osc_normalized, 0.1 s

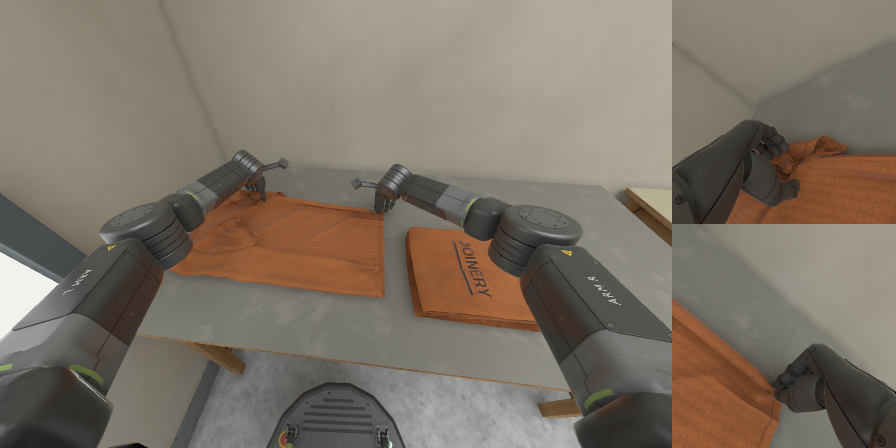R 686 -126 32, 0 0 -100, 100 -7 0, 0, tips 15 39 125, 22 49 125, 4 50 125, -12 47 122, -27 49 109. L 739 300 52, 8 3 -100, -91 -41 -9, 45, tips 15 -17 124, 21 -76 126, 4 -76 126, -13 -77 122, -27 -79 109. Base. Head 2 44. Camera 99 3 577, 68 2 -73, 4 -100 0

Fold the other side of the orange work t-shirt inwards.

[0.000, 0.000, 0.000, 0.000, 0.000, 0.000, 1.00, 0.000, 0.000, 0.000, 0.000, 0.000, 0.000, 0.000, 0.000, 0.000, 0.000, 0.000, 0.000, 0.000, 0.000, 0.000, 0.000, 0.000, 0.000, 0.000, 0.000, 0.000, 0.07, 0.000, 0.000, 0.000, 0.000, 0.000, 0.000, 0.000, 0.000, 0.000, 0.000, 0.000, 0.000, 0.000, 0.000, 0.000, 0.000, 0.000, 0.000, 0.000, 0.000]
